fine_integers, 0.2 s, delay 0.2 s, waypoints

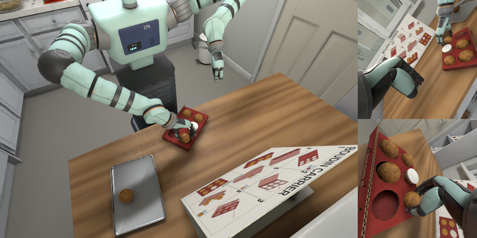R 566 -29 40, 21 -2 -98, 25 97 3, 34, tips 13 12 104, 17 60 105, 3 58 105. L 454 196 163, 13 0 -99, -94 33 -12, 0, tips 17 -37 68, 15 -39 104, 6 -36 62. Base. Camera 890 -211 629, -56 27 -78, 49 87 -5
56595,-2910,4037,3711,29095,111,3402,1312,1240,10435,1747,5965,10512,330,5838,10518,45391,19570,16295,-17506,24714,-1104,0,1739,-3718,6776,1509,-3880,10417,562,-3627,6213,0,0,0

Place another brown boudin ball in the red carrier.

56596,-2927,4073,3712,29089,105,3584,1318,1103,10448,1751,6087,10525,318,5960,10533,45380,19590,16293,-17509,24710,-1058,0,1735,-3745,6787,1491,-3973,10511,518,-3635,6267,-38,97,9
